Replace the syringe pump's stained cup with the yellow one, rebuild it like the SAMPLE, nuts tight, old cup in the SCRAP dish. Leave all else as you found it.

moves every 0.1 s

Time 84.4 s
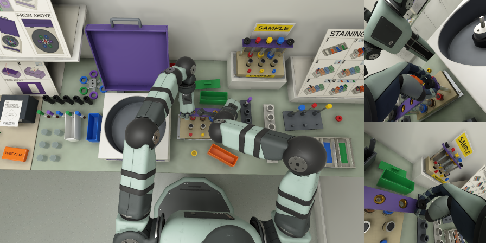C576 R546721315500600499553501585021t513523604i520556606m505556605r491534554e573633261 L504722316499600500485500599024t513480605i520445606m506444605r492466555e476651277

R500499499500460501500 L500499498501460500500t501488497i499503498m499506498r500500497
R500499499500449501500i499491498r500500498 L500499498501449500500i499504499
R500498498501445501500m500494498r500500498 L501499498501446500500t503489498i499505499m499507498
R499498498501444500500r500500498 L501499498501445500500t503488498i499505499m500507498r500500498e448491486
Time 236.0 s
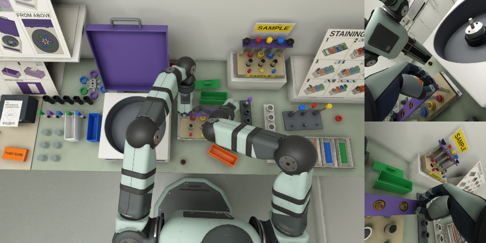C576 R546721315501600500563500578018t516525604i520554605m505557605r491536547e568634262 L502722316500600499497501600015t518473603i520449605m505444605r492464547e477653277

hold
Rt501515495i498492497m500488495 L504499499t494488496i500505498m500511496
Rt500507498i499496499m500494498 Lt495494498i500502499m499505498
Rt501500500i501500500m500499500 Lt501500500i500499500m499500500
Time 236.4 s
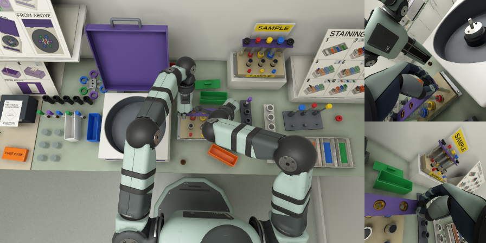C576 R545721315501600500563499578019t516525604i520554605m505557606r491536547e568634262 L502722316500600500498500600015t518473603i520448604m506443606r492464547e477652277

Rt500499500i500501500m499500500 Lt500501500m499500500
Rm500501500 Lt499501500i499499500m500500499
Rt500499500i499500500 Lt498502500m500500499
Rt500498500i499501500m500501500 Lt498502500i500499500m500499500
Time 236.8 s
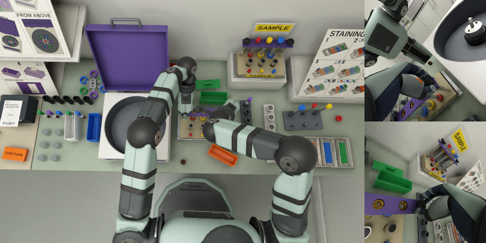C576 R546721315501600499563500578023t516523604i520557606m505559606r491536547e568634262 L503722316501600500498500600020t519476604i520445605m505441605r492464547e478653277

Rt499494500i499505500m500505500r500499501 Lt497506500i500494500m500495500r500501501
Rt498492500i499506500r500499504 Lt495508501i500492500r500501504
Rt497495500i500505499m500503499 Lt494508501i500492500m500497500r500502506
Ri500502500m500500499r500499505 Lt496504501i500496501r500501506
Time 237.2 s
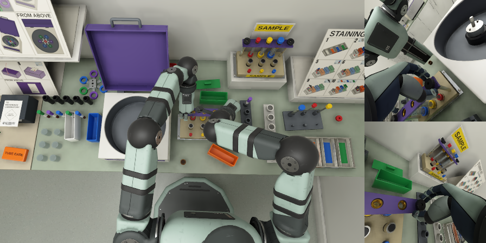C576 R546721315501600499563500578034t514516604i519563605m505563605r491535551e568634262 L504722316501600500498500600034t514484605i520437605m505437606r492466551e478653277

Rt498500500r500499504 Lt498501500i500499500r500501504
R500499499r500499504 Li500501500r500500503
R500493499 L500493498
R500484499 L500485498
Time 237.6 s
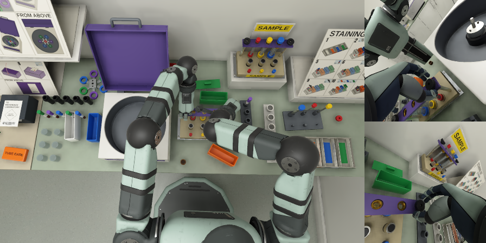C576 R546719315501600499563500578034t513516604i520563606m505563605r491534555e569633261 L504720316501600500497500600034t513484604i520437605m505437606r492466555e477652277

R505481499 L496479496500491500500
R513484499500498500500 L491477493500479500500
R526489500500496500500 L488479491500470500500
R539491501500494500500 L486483490500465500500
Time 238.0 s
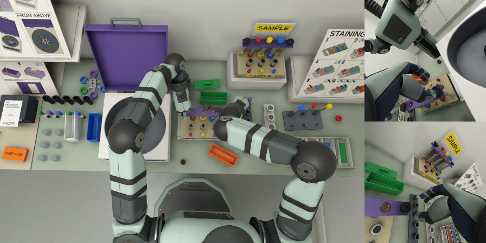C576 R554713315501600499560500580034t513516605i520563606m505563605r491534555e575629258 L500711314501600500464500593034t513484604i520437605m505437606r492466555e468644273

R548494501500492501500 L485487490500462500500
R552495501501490501500 L486489490500462500500
R554497501501489500500 L486490490500462500500
R554498502500488500500 L486491490500462500500e455493477
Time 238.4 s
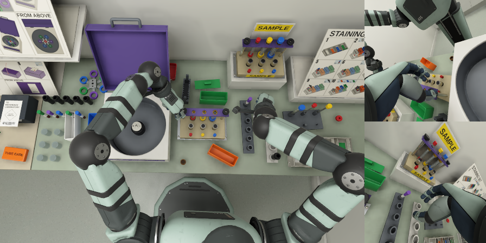C576 R577712317500600499547500588034t513516605i520563606m505563605r491534555e597628251 L493707310501600500418500558034t513484604i520437605m505437606r492466555e449636264

R554499502500487500500 L486492491500462500500
R554499502501487500500 L486492491500462500500
R554500502501487500500 L486492491500462500500
R554501502500486500500 L485493490500462500500
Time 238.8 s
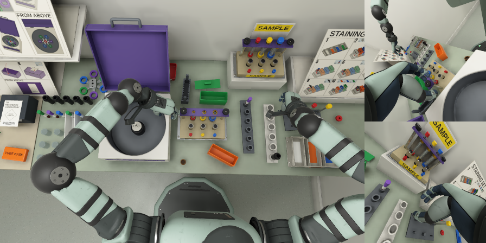C576 R600712318500600500529500596034t513516604i520563606m505563605r491534555e620634240 L487704306500600500400500504034t513484604i520437605m505437606r492466555e430634251

R555503502500487500500 L484494490499462500500
R554503502500487500500 L484494490499462500500
R554505502500488500500e526525483 L482495490500462500500e477503469
R553506502500490500500e521524488 L480497488500462500500e476509472
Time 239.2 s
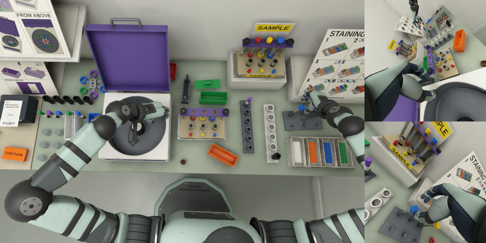C576 R624714320498600499511501599034t513516604i520563606m505563605r491534555e634644231 L479702302501600500414501449034t513484604i520437605m505437606r492466555e419635236

R548508501500492500500e513518494 L482501489500467500500e477516482
R539509501500493499500e508513498 L485506492500474500500e482519492
R525511501500496499500e504510501 L490506495500484500500e490513498
R512511500 L495503498e497505500
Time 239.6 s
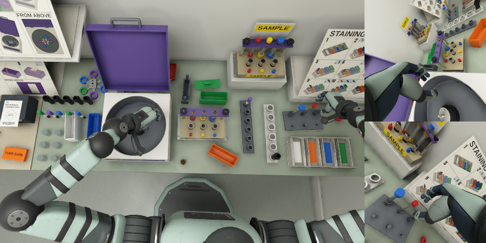C576 R638719320498600499502501600034t513516604i520563606m505563605r491534555e638651229 L474703299501600500435501424034t513484604i520437605m505437606r492466555e410642231

R503507499501499500500 L499500499e500500501
R500502499
R499499499
hold
hold
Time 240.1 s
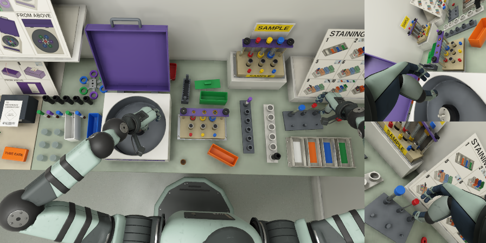C576 R639720320498600499502501600034t513516604i520563606m505563605r491534555e639652229 L474704299501600500435501424034t513484604i520437605m505437606r492466555e410642231

hold
hold
R499499499
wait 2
R497500503t500501500i500499500
R495502506499500499500t500504500i500495500m500496500
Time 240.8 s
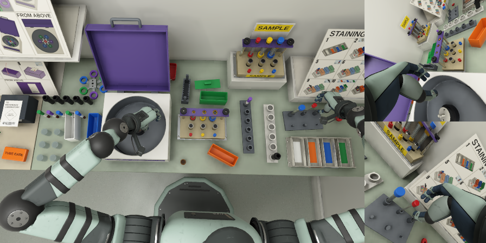C576 R638720322498600499501501600033t513517605i519562606m505563605r491534555e639652230 L474703299501600500435501424034t513484604i520437605m505437606r492466555e410642231

R495503505t500503500i500498500m500499500
R496503504t500510498i500495499m500496499r500500499
R498506502t500502500i500498500m500498500r500500501
R499508500t500503500i500497500r501500500
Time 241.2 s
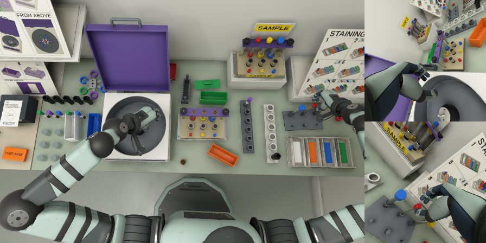C576 R637723323499600498502502600023t513523604i520558605m505559605r492534555e637652233 L474704299501600500435501424034t513484604i520437605m505437606r492466555e410642231

R500509498t500508498i500494499m500495499r500500498
R500508498t500498500i500501500m500499500r500500501
R500505499r500500501
hold
